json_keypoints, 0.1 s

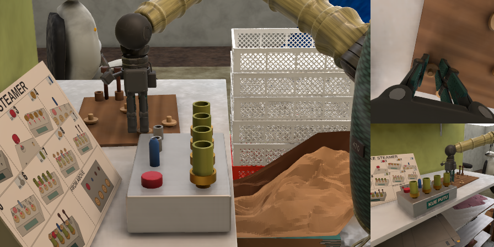R 630 -331 42, 0 0 -100, -10 -100 0, 27. Camera 732 1112 581, -14 -92 -35, -99 16 -2
{"arm": {"points": [630.0, -331.0, 161.7, 631.9, -307.9, 41.7, 627.3, -354.4, 41.8]}}

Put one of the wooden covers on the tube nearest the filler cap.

{"arm": {"points": [629.9, -331.5, 159.0, 632.1, -308.3, 38.9, 627.4, -354.8, 39.0]}}
